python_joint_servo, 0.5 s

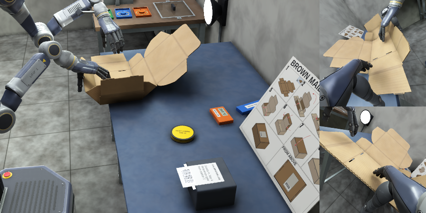R joints -19 6 -26 111 -21 -75 30, 413 29 839, 17 5 -98, 95 25 17, 96, tips 15 -12 123, 21 106 124, 4 107 125, -12 107 121, -28 103 103. L joints 52 38 -31 81 66 -101 -69, 486 297 870, 7 -13 -99, -43 89 -14, 96, tips 15 12 123, 21 -106 124, 4 -106 125, -13 -107 122, -29 -104 102. Torso joints 553. Base. Camera 506 -1357 1638, 11 83 -55, 99 -12 0
right.servo_j([-0.338, 0.101, -0.455, 1.940, -0.361, -1.312, 0.516])
right.gripper.move(0.096)
right.move_thumb(0.015, -0.012, 0.123)
right.move_index(0.021, 0.106, 0.124)
right.move_middle(0.004, 0.107, 0.125)
right.move_ring(-0.012, 0.107, 0.121)
right.move_little(-0.028, 0.103, 0.103)
left.servo_j([0.905, 0.659, -0.536, 1.407, 1.147, -1.758, -1.200])
left.gripper.move(0.096)
left.move_thumb(0.015, 0.012, 0.123)
left.move_index(0.021, -0.106, 0.124)
left.move_middle(0.004, -0.106, 0.125)
left.move_ring(-0.013, -0.107, 0.122)
left.move_little(-0.029, -0.104, 0.102)
torso.move(0.553)
base.move(0.000, 0.000, 0.000)

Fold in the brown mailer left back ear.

right.servo_j([-0.329, 0.067, -0.449, 1.886, -0.373, -1.225, 0.529])
right.move_middle(0.004, 0.106, 0.125)
right.move_ring(-0.012, 0.106, 0.122)
right.move_little(-0.028, 0.105, 0.102)
left.servo_j([0.982, 0.672, -0.476, 1.354, 1.156, -1.768, -1.231])
left.move_ring(-0.012, -0.107, 0.122)
left.move_little(-0.028, -0.104, 0.103)
